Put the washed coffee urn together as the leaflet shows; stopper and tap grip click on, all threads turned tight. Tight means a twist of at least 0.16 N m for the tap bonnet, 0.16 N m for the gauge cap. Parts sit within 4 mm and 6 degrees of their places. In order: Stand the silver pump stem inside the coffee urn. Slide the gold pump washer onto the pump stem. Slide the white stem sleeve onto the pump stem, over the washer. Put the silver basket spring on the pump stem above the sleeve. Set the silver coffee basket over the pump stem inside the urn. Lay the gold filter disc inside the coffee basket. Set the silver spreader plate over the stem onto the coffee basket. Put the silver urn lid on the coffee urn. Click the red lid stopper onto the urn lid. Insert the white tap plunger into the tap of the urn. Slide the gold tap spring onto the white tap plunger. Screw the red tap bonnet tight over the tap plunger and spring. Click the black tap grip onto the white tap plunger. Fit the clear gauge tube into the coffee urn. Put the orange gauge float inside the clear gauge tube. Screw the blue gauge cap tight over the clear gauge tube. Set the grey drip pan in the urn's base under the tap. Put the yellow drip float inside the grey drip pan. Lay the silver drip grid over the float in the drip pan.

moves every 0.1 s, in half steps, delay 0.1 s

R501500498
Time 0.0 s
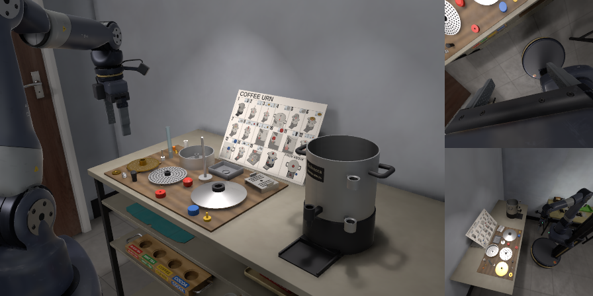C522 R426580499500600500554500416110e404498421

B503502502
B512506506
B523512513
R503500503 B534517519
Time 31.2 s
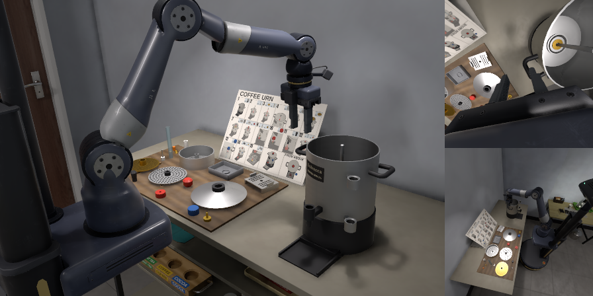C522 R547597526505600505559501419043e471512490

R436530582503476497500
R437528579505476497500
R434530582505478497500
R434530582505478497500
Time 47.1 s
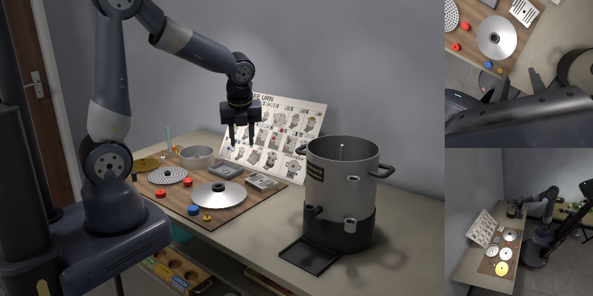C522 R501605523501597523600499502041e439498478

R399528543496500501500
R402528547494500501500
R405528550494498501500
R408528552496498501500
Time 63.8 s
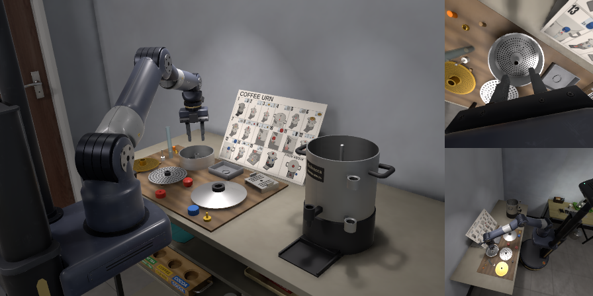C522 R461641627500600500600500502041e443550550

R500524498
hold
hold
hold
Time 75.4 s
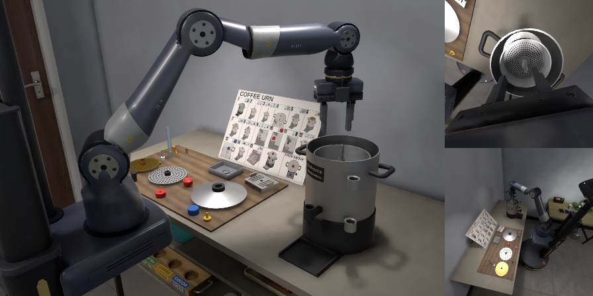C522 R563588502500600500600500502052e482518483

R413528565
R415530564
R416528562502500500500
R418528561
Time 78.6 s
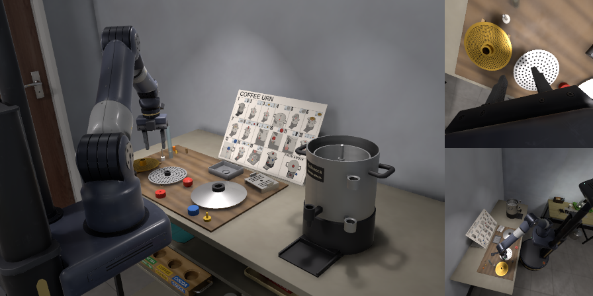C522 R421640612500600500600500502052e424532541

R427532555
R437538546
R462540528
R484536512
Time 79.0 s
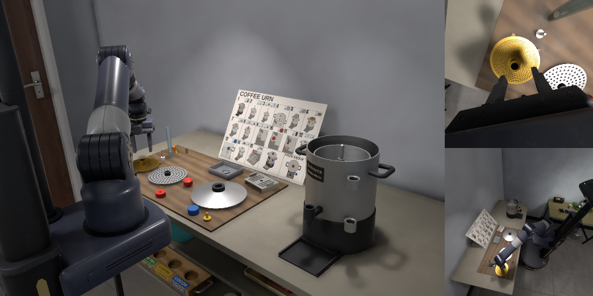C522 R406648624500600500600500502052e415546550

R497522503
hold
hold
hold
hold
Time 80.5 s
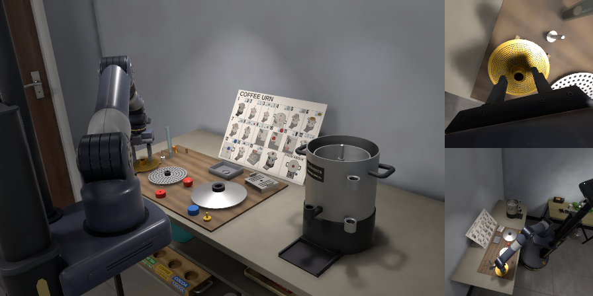C522 R405660624501600500600499502052e414555554

R501502498
R500498498
R500498498500500500493
hold
R500498498502500500493
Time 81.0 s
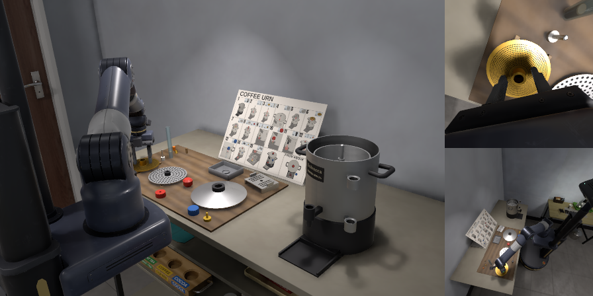C522 R405660624501600500600499502045e414555554

hold
R501498498500500500493
R501498498
R501498498500500500493
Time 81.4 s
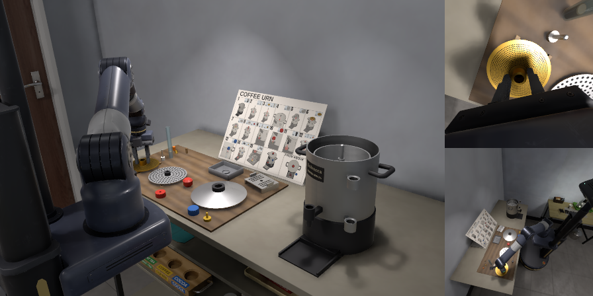C522 R405660624501600500600499502033e414555554

hold
R500498498500500500493
hold
hold
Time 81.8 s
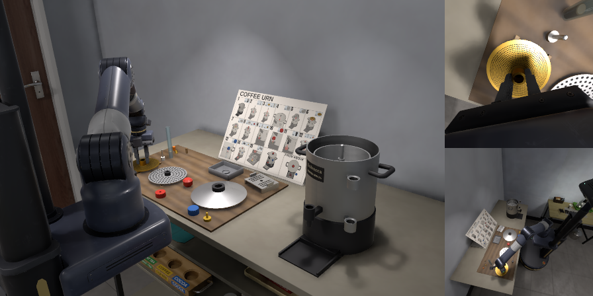C522 R405660624501600500600499502027e414555554

hold
R501466498
R503434495500500502500
R518416481
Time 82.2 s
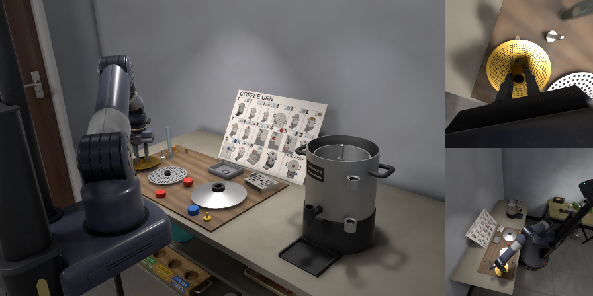C522 R405653624500600500600500502026e414550552

R536418464
R555430447
R568452434
R575464430
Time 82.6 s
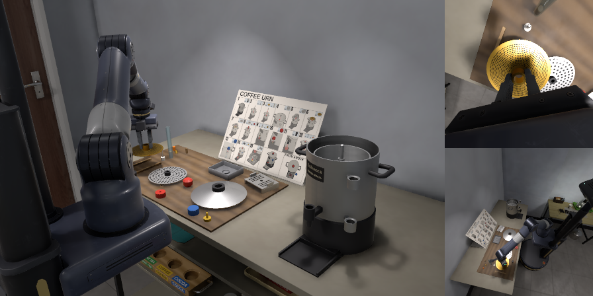C522 R416639614500600501600500502026e420534543

R577466427
R577468427
R575466428
R577466427
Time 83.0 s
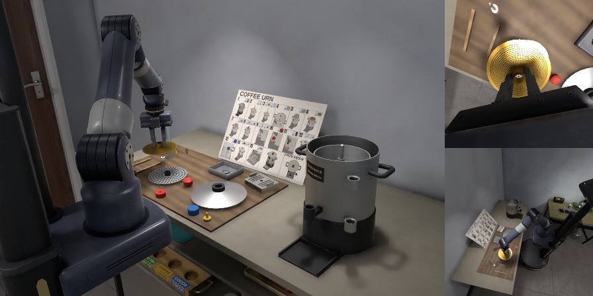C522 R431633600500600501600500502026e427524535

R577466427
R577468427
R577466427
R575466430
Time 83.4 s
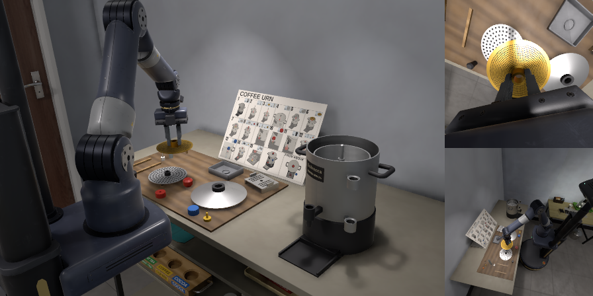C522 R448626585500600501600500502026e434514522

R575466430
R577468429
R578468431
R580468433
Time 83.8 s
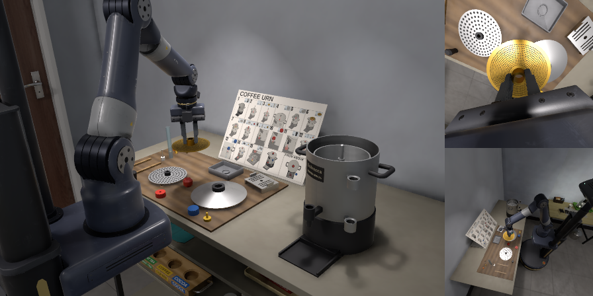C522 R465619569500600501600500502026e440508510

R580468433
R580466433
R580466433
R581468437
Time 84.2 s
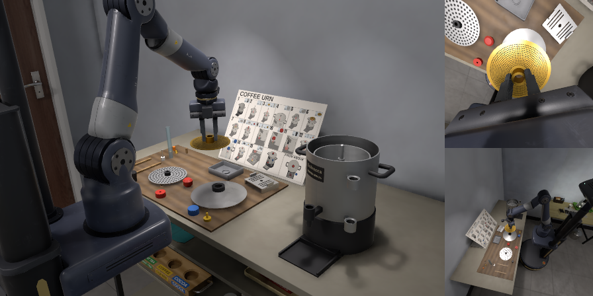C522 R485611553500600501600500502026e444503497

R586468438
R586468438
R584468440
R586468440
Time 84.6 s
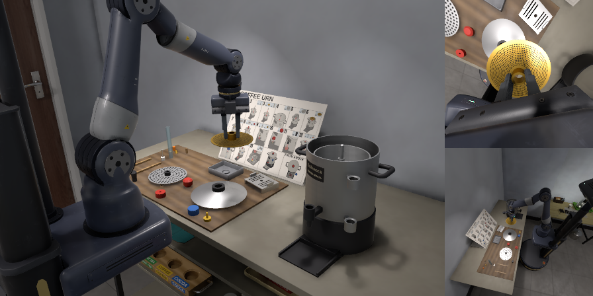C522 R501605541500600501600500502026e448503492

R587470442
R585470444
R587468443
R585468444
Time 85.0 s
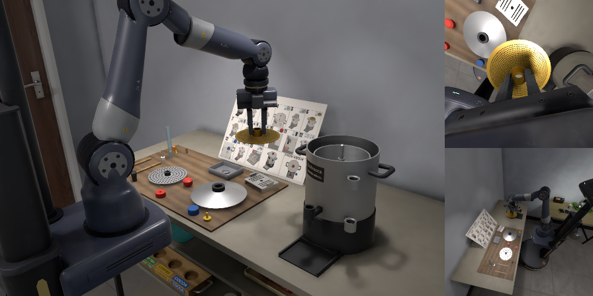C522 R520599529500600501600500502026e454504489

R588468441
R587468442
R585468444
R587468443
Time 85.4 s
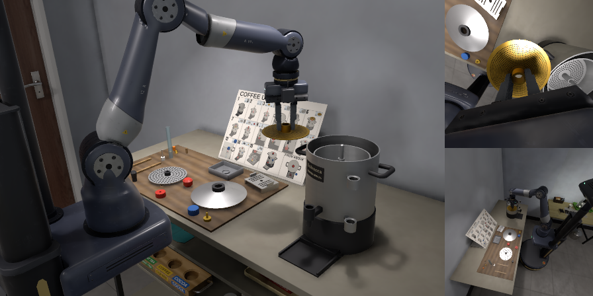C522 R542591515500600501600500502026e466508485

R587470443
R585470442
R583472443500500500500
R581484445
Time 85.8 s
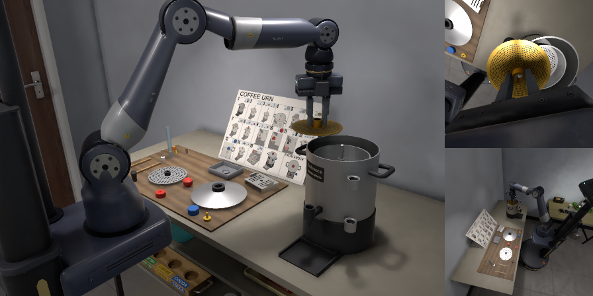C522 R560584502500600501600500502026e479516482

R571502454
R544522471
R516534490
R501522498
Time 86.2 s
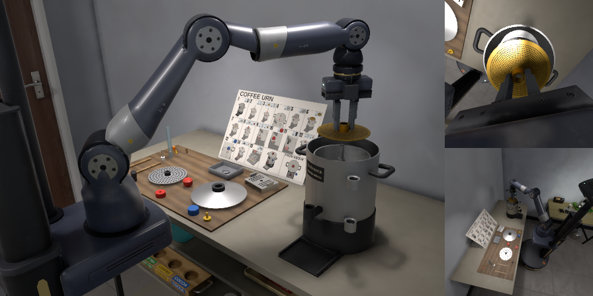C522 R571588495499600501600501502026e488524481

hold
hold
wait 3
R496500501
R494500501
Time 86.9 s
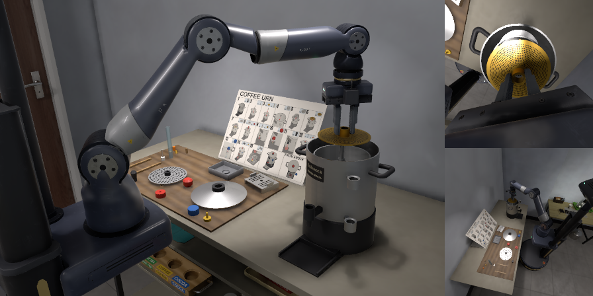C522 R571589495500600501600500502026e488524481

hold
hold
hold
R498516499
R497532497
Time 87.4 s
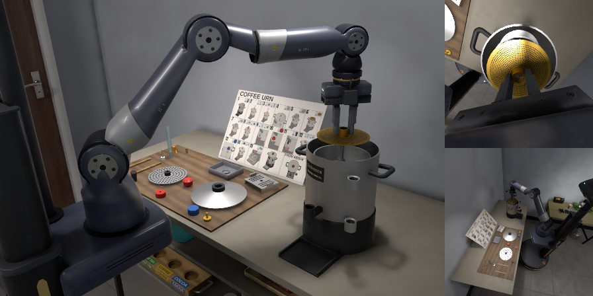C522 R571589496500600501600500502026e488523481

R498534499
R496530499
R498542500
R498556499
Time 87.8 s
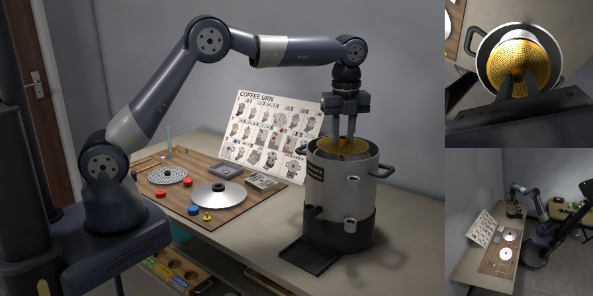C522 R570598496500600501600500502026e489525481

R498562499
R498560499
R498546499
R498530499
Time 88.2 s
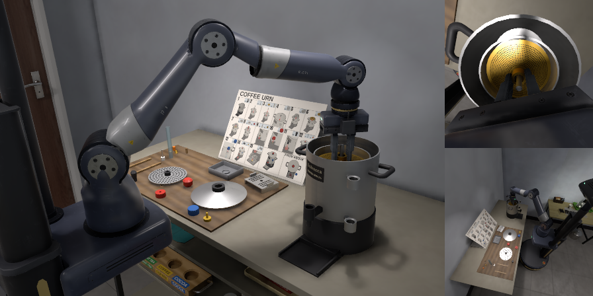C522 R570611495499600501600501502026e491527481

R498514500
hold
hold
hold
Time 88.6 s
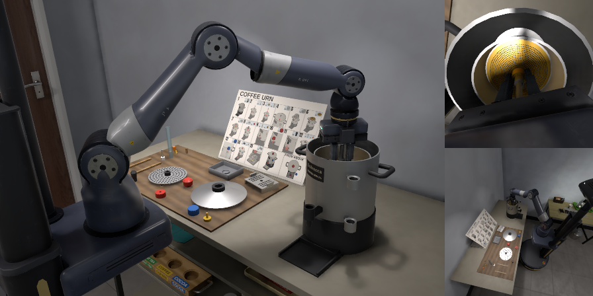C522 R570614496500600501600500502026e492528481

R498498499500500500518
hold
hold
hold
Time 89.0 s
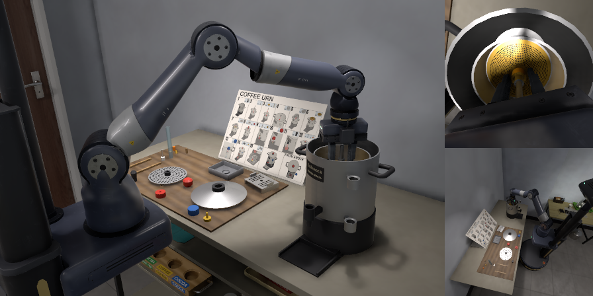C522 R570614496500600501600500502041e492528481

hold
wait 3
R498466499
R498432500
R500404500
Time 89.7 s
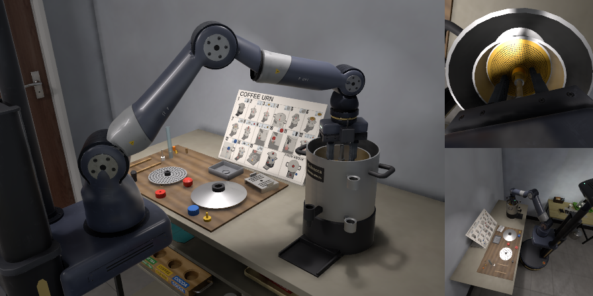C522 R570609495500600501600500502044e490526481

R498394500
R496390499
R491396504500500500504
R463440526
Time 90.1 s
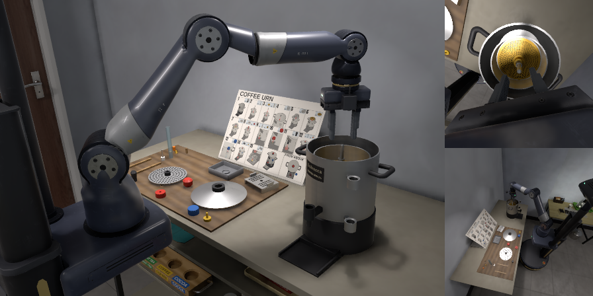C522 R570587496500600501600500502046e487522481

R434488549
R418522559
R416536560
R417542557
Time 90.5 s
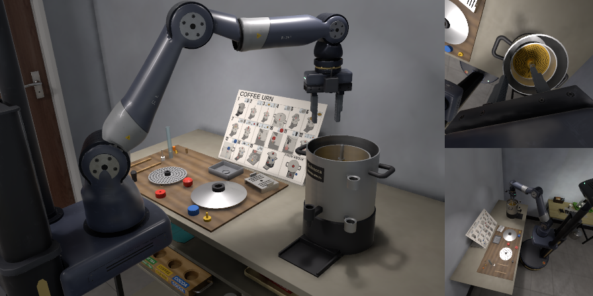C522 R556585506500600500600500502048e474513484

R418544559500500500500
R417544557
R416546560
R418544559
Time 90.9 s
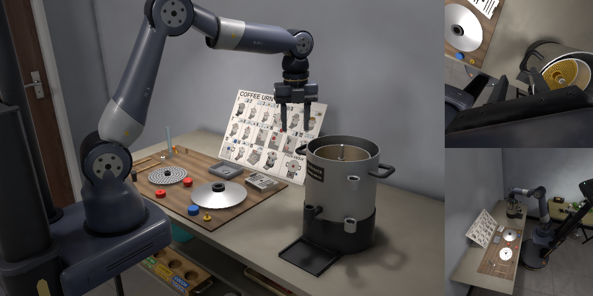C522 R541594518500600500600500502048e467509487

R419542557
R419542557
R418544559
R420544559
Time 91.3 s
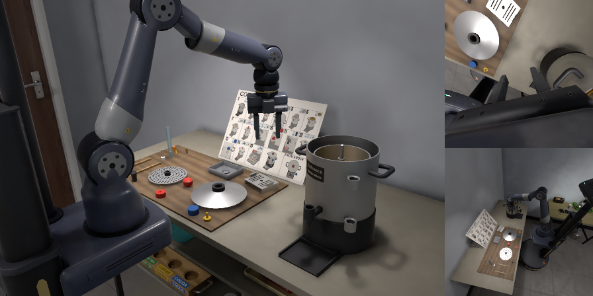C522 R523604531500600500600500502048e459507491

R418544559
R419542557
R419544557
R419544557
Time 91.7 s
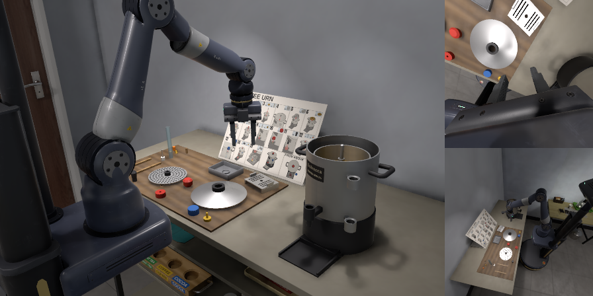C522 R503615546500600500600500502048e454507499

R420544559
R418544559
R421544557
R419544557
